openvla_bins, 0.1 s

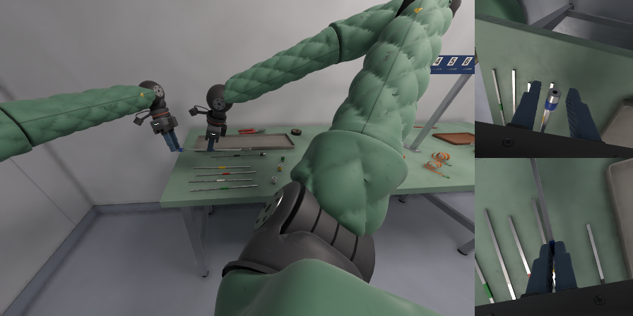R -111 -42 646, -27 72 64, 0 -67 75, 5. L -256 -45 646, 26 89 37, 0 -38 93, 32. Camera 1229, 0 -83 -56

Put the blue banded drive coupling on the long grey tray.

130 125 132 128 128 128 0 125 119 120 128 128 128 74
